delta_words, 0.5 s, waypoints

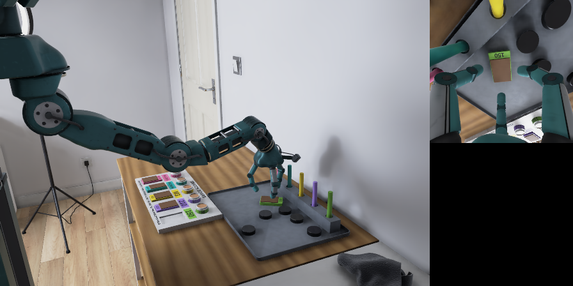R 152 562 1130, 0 100 0, -76 -1 -65, 70, tips 0 -46 153, 36 21 152, -36 21 152. Base. Camera 618, -2 32 95, 100 6 0

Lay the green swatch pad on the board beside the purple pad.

R down 2 tipaway 0 close 5t500505500i499500501m501500500 B500500500
